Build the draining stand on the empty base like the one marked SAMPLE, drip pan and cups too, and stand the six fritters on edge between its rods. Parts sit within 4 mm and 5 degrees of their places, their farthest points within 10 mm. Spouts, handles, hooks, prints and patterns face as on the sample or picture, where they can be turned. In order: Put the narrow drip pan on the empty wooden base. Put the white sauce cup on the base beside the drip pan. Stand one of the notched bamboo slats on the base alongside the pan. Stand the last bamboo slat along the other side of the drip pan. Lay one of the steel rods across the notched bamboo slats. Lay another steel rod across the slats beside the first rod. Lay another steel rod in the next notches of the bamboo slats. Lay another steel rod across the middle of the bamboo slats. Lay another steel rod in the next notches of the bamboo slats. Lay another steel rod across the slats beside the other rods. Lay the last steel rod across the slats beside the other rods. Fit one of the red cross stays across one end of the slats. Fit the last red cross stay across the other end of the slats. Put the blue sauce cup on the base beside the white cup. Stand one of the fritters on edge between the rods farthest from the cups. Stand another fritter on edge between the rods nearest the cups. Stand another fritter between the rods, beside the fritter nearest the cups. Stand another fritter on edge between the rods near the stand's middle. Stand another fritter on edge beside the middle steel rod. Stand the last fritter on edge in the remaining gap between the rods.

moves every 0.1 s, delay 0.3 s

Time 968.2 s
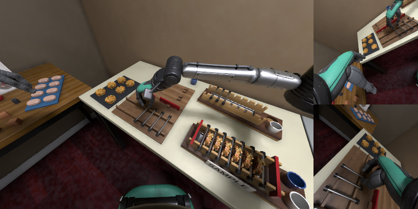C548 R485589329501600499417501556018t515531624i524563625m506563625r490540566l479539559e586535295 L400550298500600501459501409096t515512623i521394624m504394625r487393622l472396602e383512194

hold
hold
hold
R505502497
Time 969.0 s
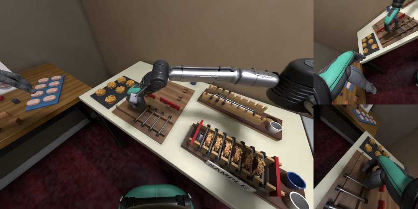C548 R481592328501600500417501555018t515531624i524563625m506563625r490540566l479539559e585536295 L400550298500600501459501409096t515512623i521394624m504394625r487393622l472396602e383512193

R503513499
R500508500
hold
hold
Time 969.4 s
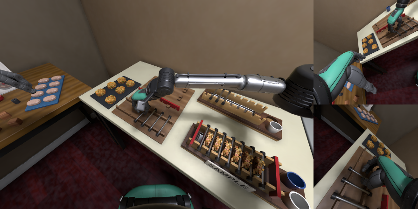C548 R485597325501600500417501555018t515531624i524563625m506563625r490540566l479539559e587538294 L400550298500600501459501409096t515512623i521394624m504394625r487393622l472396602e382512194

hold
Rt500504500i500495500m500496500
R500500500
Rt500504500i500495500m500496500
Rt500504500i500494500m500495500
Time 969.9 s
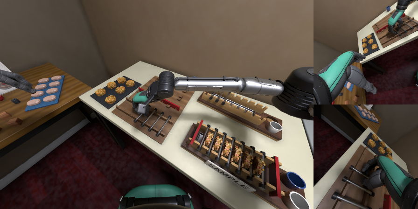C548 R485598326501600500417501555016t515531624i524562626m506563625r490540566l479539559e587539294 L400550298500600501459501409096t515512623i521394624m504394625r487393622l472396602e382512194

Rt500504500i500495500
Rt500504500i500497500m500495500
Rt500501500i499497499m500499500
Rt501505498i499495498m500498499r500500498l500500499
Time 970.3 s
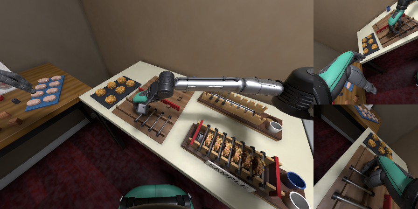C548 R485598326501600500417501555007t515536624i524556626m506557625r490540566l479539559e587539294 L400550298500600501459501409096t515512623i521394624m504394625r487393622l472396602e383512194

Rt501506498r500500497l500500497
hold
Rr500500497
Rm500498499r500500497l501501498
Rl501501498
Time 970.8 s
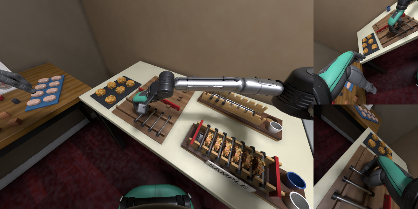C548 R485598326501600500417501555005t515536624i524555626m506556625r490540563l479539557e587539294 L400550298500600501459501409096t515512623i521394624m504394625r487393622l472396602e383512194

R501498499
R501489499r500501498l500500498
R504479500
R517474502501500501500
R532477504e529488485
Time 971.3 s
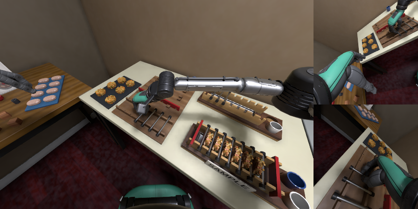C548 R485598325501600500417501555005t515537624i525556626m506556625r490540561l479540555e588538294 L400550298500600501459501409096t515512623i521394624m504394625r487393622l472396602e383512193

R546484506500501501500e538491477
R553489507500502501500e539494472
R556492507
R556493507500502500500
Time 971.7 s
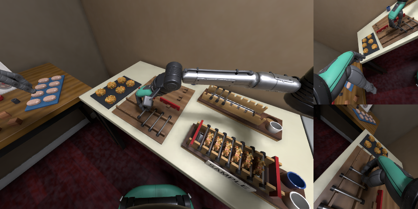C548 R493589326500600501417499555005t515536624i524555626m506556625r490541559l479540553e597534289 L400550298500600501459501409096t515512623i521394624m504394625r487393622l472396602e383512194

R556493507500502500500
R556493508501502500500
R556493508
R556493507500501501500
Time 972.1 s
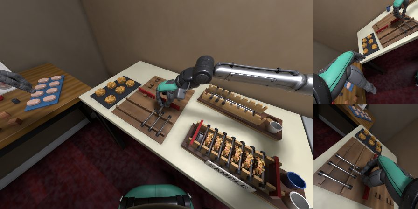C548 R515586329499600501418498558005t515536624i524555626m506556625r490541559l479540553e612534275 L400550298500600501459501409096t515512623i521394624m504394625r487393622l472396602e382512194

R556494507500502501500
R556494507
R556495507500502500500
R556495508501502500500
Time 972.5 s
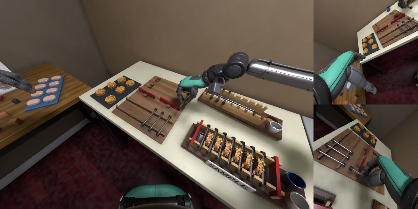C548 R537583332497600502420497559005t515536624i524555626m506556625r490541559l479540553e622534260 L400550298500600501459501409096t515512623i521394624m504394625r487393622l472396602e382512194

R556496507
R556496507500501501500
R556498507500502501500
R556499508
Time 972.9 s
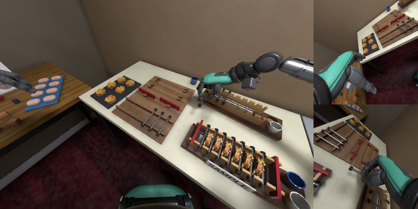C548 R557581335497600503421496561005t515536624i524555626m506556625r490541559l479540553e626534251 L400550298500600501459501409096t515512623i521394624m504394625r487393622l472396602e382512194

R555501507501502500500
R551503507
R536509505
R519514503500501500500
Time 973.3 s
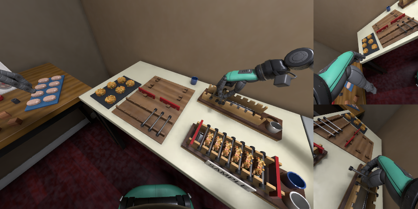C548 R582580338496600504423494563005t515536624i524555626m506556625r490541559l479540553e628534243 L400550298500600501459501409096t515512623i521394624m504394625r487393622l472396602e382512194

R506511501
R502505500
hold
hold
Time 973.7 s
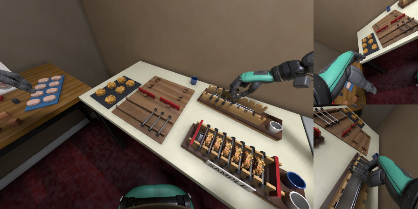C548 R594584340495600505423493564005t515536624i524555626m506556625r490541559l479540553e628534242 L400550298500600501459501409096t515512623i521394624m504394625r487393622l472396602e382512194

hold
R500501500499501501500
R500504500498503501500
R500507500498503502500
R500508500499503502500
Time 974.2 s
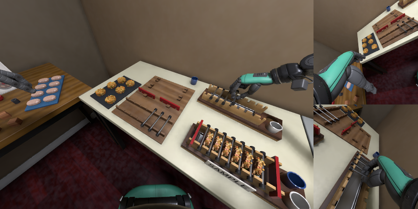C548 R595585340495600505424493564005t515536624i524555626m506556625r490541559l479540553e628534242 L400550298500600501459501409096t515512623i521394624m504394625r487393622l472396602e382512194

R500509500i499497499m500497498r500501499
R500510499
hold
R500502500
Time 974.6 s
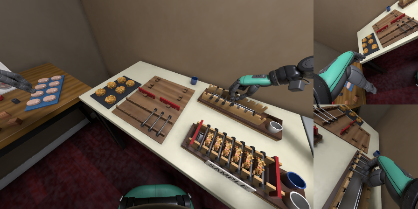C548 R595588340493600503427493568005t515536624i524555626m506556625r490541559l479540553e628534242 L400550298500600501459501409096t515512623i521394624m504394625r487393622l472396602e382512194

hold
hold
hold
Rt501503499i500498499m500499499
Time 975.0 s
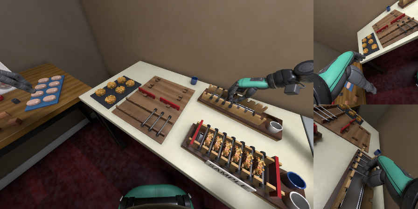C548 R595590340493600503427493568005t515536624i524555626m507556625r490542559l479540553e628535242 L400550298500600501459501409096t515512623i521394624m504394625r487393622l472396602e382512194

R500499500t500501500i500499500m500499500
R500498500t500499500i500501500m500501500
Rt500498500i500502500m500502500
Rt500498500i500503500m500503500
Rt500497500i500503500m500503500
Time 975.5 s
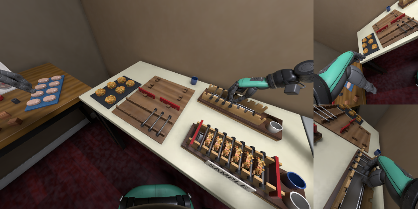C548 R595590340493600503427493568006t515535625i525556626m507557625r490542559l479540553e628535242 L400550298500600501459501409096t515512623i521394624m504394625r487393622l472396602e382512194

Rt500497500i499506500m500504500r500499503l500500502
Rr500498503l500500503
Rr500498504l500500503
R500493499r500499503l500500503
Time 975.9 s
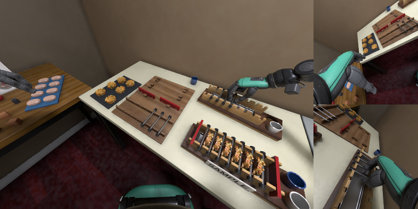C548 R595590340493600503427493568013t515532625i524559626m507560625r490541559l479540554e628535242 L400550298500600501459501409096t515512623i521394624m504394625r487393622l472396602e382512194

R499482499
R490475498r500500502l500500502
R474477496499499499500
R457485493499498499500r500500502
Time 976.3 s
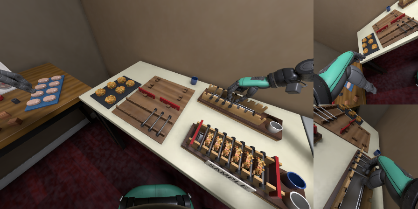C548 R595588340493600503427493568017t515531624i524563626m507562625r490539563l478540557e628535242 L400550298500600501459501409096t515512623i521394624m504394625r487393622l472396602e382512193

R446492492499497499500r500501501l501499501
R442499491500497499500r500501501
R441502491500497499500
R441504490500497499500
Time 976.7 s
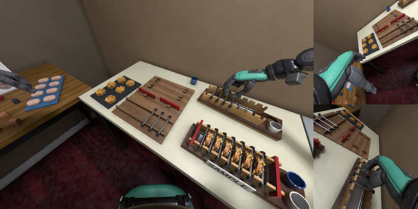C548 R583580338494600502426494567017t515531624i524563626m507562625r490539565l478540559e628534242 L400550298500600501459501409096t515512623i521394624m504394625r487393622l472396602e382512194

R441505490
R441506491500498499500e490501528
R441506491499497499500
R441506491500497499500
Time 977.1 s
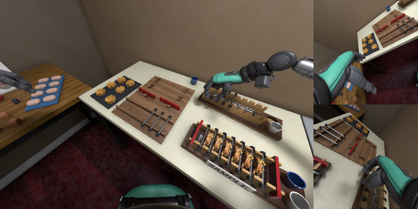C548 R557581334496600501423496563017t515531624i524563626m507562625r490540566l479539559e626535250 L400550298500600501459501409096t515512623i521394624m504394625r487393622l472396602e382512194

R441507490500497499500
R442507490500498499500
R442506490500498499500e475503538
R441506491500498499500e469502540
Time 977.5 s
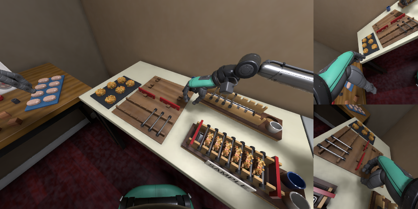C548 R534584330498600501420498560017t515531624i524563626m507562625r490540566l479539559e620537263 L400550298500600501459501409096t515512623i521394624m504394625r487393622l472396602e382512194

R441506491500497499500e465503539
R441506491500497500500e462505537
R443507491500497500500e459505534
R451507492500498499500e462505528
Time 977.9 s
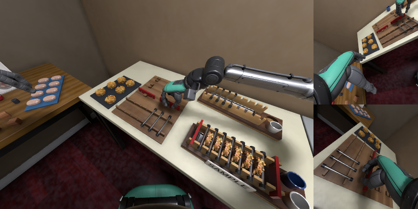C548 R513586327499600500419499558017t515531624i524563626m507562625r490540566l479539559e612537275 L400550298500600501459501409096t515512623i521394624m504394625r487393622l472396602e382512194

R464507494e471504519
R479507496
R492504498
R499501500
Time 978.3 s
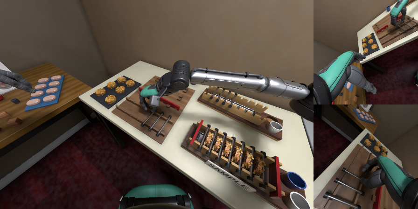C548 R492589323501600499417501555017t515531624i524563626m507562625r490540566l479539559e596539289 L400550298500600501459501409096t515512623i521394624m504394625r487393622l472396602e383512193

hold
R500500500
R500499500500499500500
hold
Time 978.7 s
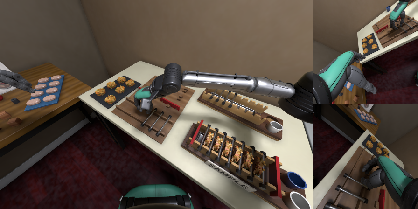C548 R488591323501600500417501555017t515531624i524563626m507562625r490540566l479539559e592540292 L400550298500600501459501409096t515512623i521394624m504394625r487393622l472396602e382512193

hold
R500500500
hold
R503502498
R508504495
R511508493500501500500
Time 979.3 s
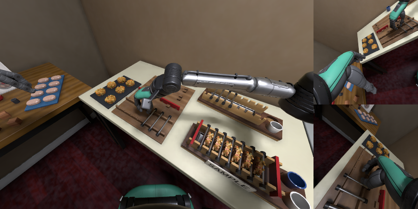C548 R488591323500600500416501555017t515531624i524563626m507562625r490540566l479539559e592540292 L400550298500600501459501409096t515512623i521394624m504394625r487393622l472396602e383512193

R512512493
R509514494
R505514497
R501511499
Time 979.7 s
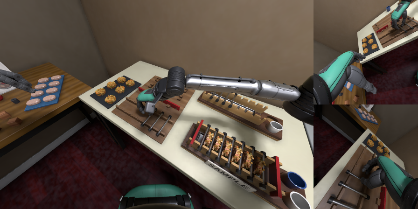C548 R491593321501600500417501555017t515531624i524563626m507562625r490540566l479539559e594541290 L400550298500600501459501409096t515512623i521394624m504394625r487393622l472396602e383512193

hold
hold
hold
hold
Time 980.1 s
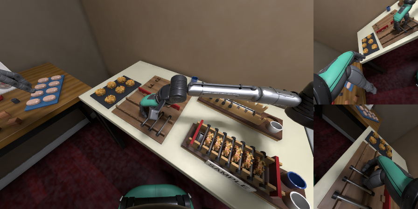C548 R493598320501600499417501555017t515531624i524563626m507562625r490540566l479539559e596543288 L400550298500600501459501409096t515512623i521394624m504394625r487393622l472396602e383512193

hold
Rt500505500i500494500m500496501
hold
Rt500505500i500493499m500495500
Rt500505500i500493500m499494500
Rt500505500i500494500m500494500
Rt500502499i500498499m500499499
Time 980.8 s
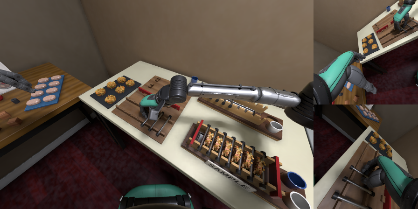C548 R493598320501600500417501555010t515534625i524559626m507560626r490540566l479539559e596544288 L400550298500600501459501409096t515512623i521394624m504394625r487393622l472396602e383512193

Rt501506498i499497498m500498498r500500499l500500499
Rt501507497r500500497l500500497
Rt501508498i499495499m499496499
Ri499495498r500500497
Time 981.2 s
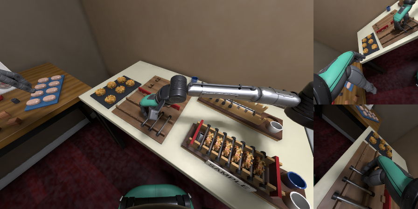C548 R493598320500600500417501555005t515536625i524556627m507556626r490540566l479539559e596544288 L400550298500600501459501409096t515512623i521394624m504394625r487393622l472396602e383512193

Rr500500497l500500498
hold
hold
R501488500m500496498r499501498l500501498
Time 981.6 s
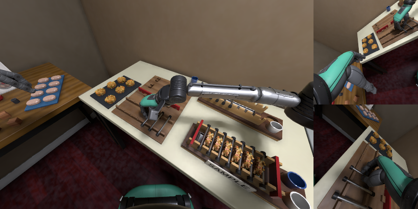C548 R493598320501600500417501555004t515537625i524556626m506556626r491540563l479539557e596544288 L400550298500600501459501409096t515512623i521394624m504394625r487393622l472396602e383512193

R504476500
R519470503
R536474505501501501500e529485479
R551480507501502501500e539486468
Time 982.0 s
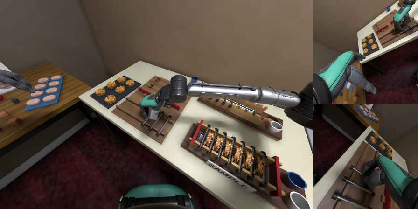C548 R493597320501600499417501555004t515537625i524555625m506556626r490540560l479540555e596543288 L400550298500600501459501409096t515512623i521394624m504394625r487393622l472396602e383512193

R558484507
R560486508500502501500
R559487508
R559487508500502501500
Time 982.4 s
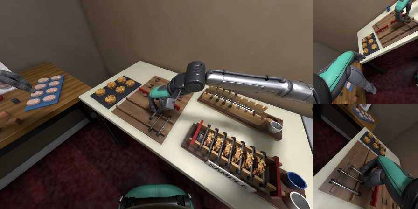C548 R505587322500600501417499556004t515537625i524555625m506556626r490541559l478540554e606538281 L400550298500600501459501409096t515512623i521394624m504394625r487393622l472396602e383512193

R560488508500502500500
R560488508500502500500
R560491508500502500500
R560495508500502501500
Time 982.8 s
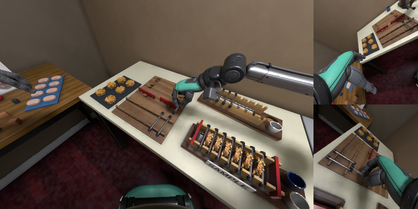C548 R532581325498600502419497559004t515537625i524555625m506556626r490541559l478540554e622535259 L400550298500600501459501409096t515512623i521394624m504394625r487393622l472396602e383512194

R561499509
R561502509501501501500
R561502509501502500500
R561503508501502500500
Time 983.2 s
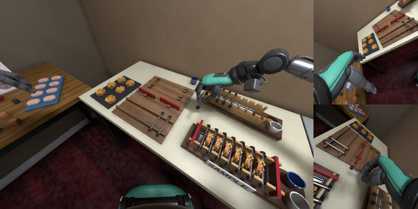C548 R553578328497600502421496561004t515537625i524555625m506556626r490541559l478540554e626534248 L400550298500600501459501409096t515512623i521394624m504394625r487393622l472396602e382512194

R560503508500502500500
R560504508500502501500
R556506508
R541512506501501500500
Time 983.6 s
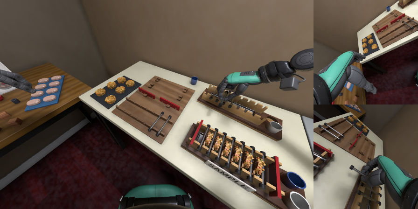C548 R577579332496600503422495563004t515537625i524555625m506556626r490541559l478540554e629533239 L400550298500600501459501409096t515512623i521394624m504394625r487393622l472396602e382512194

R522516503
R508512501
R502505500
R500501500
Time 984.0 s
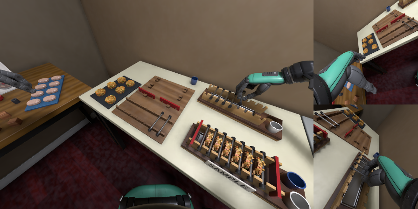C548 R598582334494600504423493564004t515537625i524555625m506556626r490541559l478540554e629533237 L400550298500600501459501409096t515512623i521394624m504394625r487393622l472396602e382512194

hold
hold
hold
R500505500
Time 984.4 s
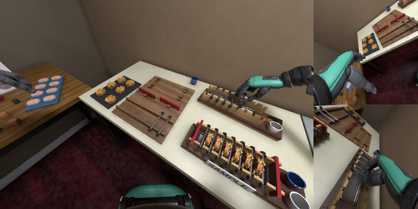C548 R601585335495600504424493564004t515537625i524555625m506556626r490541559l478540554e629533237 L400550298500600501459501409096t515512623i521394624m504394625r487393622l472396602e382512194

R500510499500499500500
R500513499
R500511500
R499507500
hold
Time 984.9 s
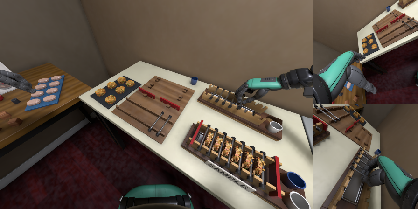C548 R601588335495600504423494564004t515537625i524555625m506556626r490541559l478540554e629533237 L400550298500600501459501409096t515512623i521394624m504394625r487393622l472396602e383512194

R500500499
hold
hold
Rt500504499i499498499m500498499
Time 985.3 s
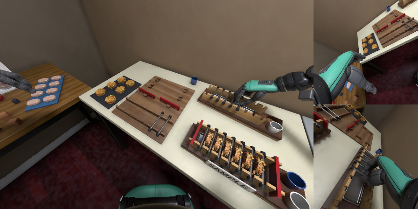C548 R601590335495600504423494564004t515537625i524555625m506556626r490541559l478540554e629534237 L400550298500600501459501409096t515512623i521394624m504394625r487393622l472396602e382512193

R500499500t500499500i500499500m500499500
R500498500i500501500m500501500
Rt500498500i500502500m500502500
Rt500498500i500502500m500503500
Rt500497500i500503500m500503500
Rt500495500i500505500m500505500r500500502l500500502
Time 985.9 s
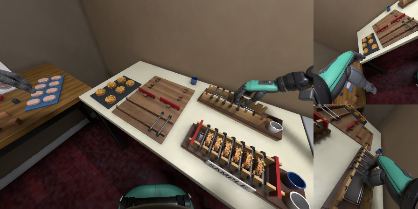C548 R601590335495600504423494564007t515535625i524557626m506557626r490541559l478540554e629534237 L400550298500600501459501409096t515512623i521394624m504394625r487393622l472396602e382512194

Rt500497500r500499504l500499504
Rr500500504
R500497500r500500504l501499503
R500487500r500500502
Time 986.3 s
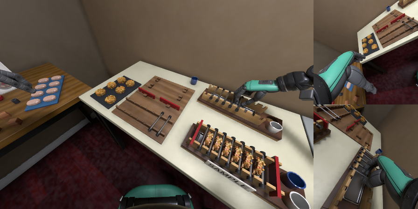C548 R601590335495600504423494564015t515531625i524561626m506561626r490541560l478540555e629534237 L400550298500600501459501409096t515512623i521394624m504394625r487393622l472396602e382512194

R496477499r500500502l501500502
R482475497500499500500
R466480494r500500501
R452489492499499499500
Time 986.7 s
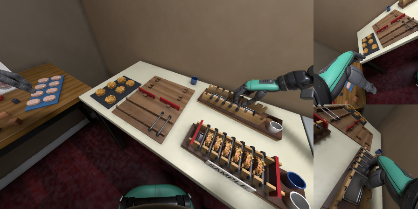C548 R600587335495600504423493564018t515531625i524563626m506563626r490540565l479539558e629533237 L400550298500600501459501409096t515512623i521394624m504394625r487393622l472396602e382512193

R445496491499498499500
R441500490
R441500490499498500500
R442500490
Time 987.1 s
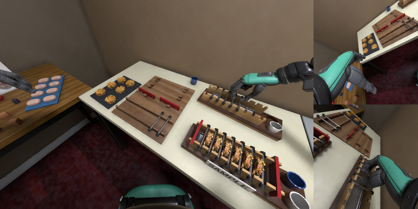C548 R589580333496600504422494563018t515531625i524563626m506563626r490540566l479539559e629533236 L400550298500600501459501409096t515512623i521394624m504394625r487393622l472396602e382512194

R442500491499498499500
R442501491
R441502491500498499500e491505531
R442504490
